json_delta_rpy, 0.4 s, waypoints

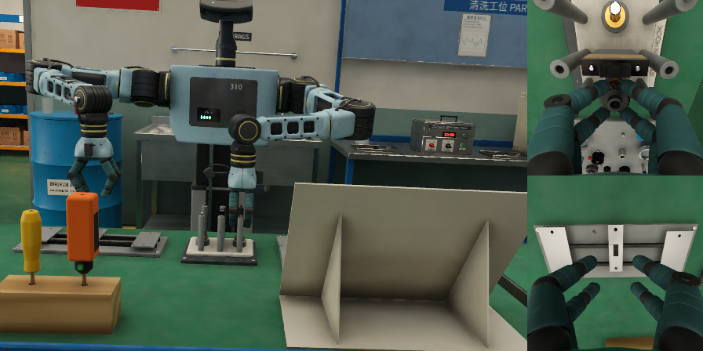R 389 -294 126, 0 0 -100, 0 100 0, 39, tips 18 -28 131, 19 27 131, -19 27 131, -19 -27 131. L 427 64 77, 0 0 -100, -100 0 0, 10, tips 19 13 131, 19 -14 130, -19 -14 130, -19 14 130. Base. Camera 1563 62 415, -98 4 -19, 4 100 5

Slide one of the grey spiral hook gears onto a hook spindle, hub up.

{"right": {"position": {"x": 0.0, "y": 0.1, "z": 0.0}, "thumb": {"thumb_x": 0.0, "thumb_y": -0.4, "thumb_z": -0.1}, "index": {"index_x": 0.0, "index_y": 0.7, "index_z": -0.1}, "middle": {"middle_x": 0.0, "middle_y": 0.7, "middle_z": -0.1}, "ring": {"ring_x": 0.0, "ring_y": -0.1, "ring_z": -0.1}}, "left": {"position": {"x": 0.5, "y": 0.0, "z": -26.7}, "grip": 0.00, "thumb": {"thumb_x": -0.5, "thumb_y": -8.7, "thumb_z": -3.1}, "index": {"index_x": 2.0, "index_y": 12.0, "index_z": -5.0}, "middle": {"middle_x": 2.0, "middle_y": 14.0, "middle_z": -6.0}, "ring": {"ring_x": 2.0, "ring_y": -14.0, "ring_z": -6.0}}, "base": {"forward": -0.1, "left": -0.1, "turn_left": 0.0}}
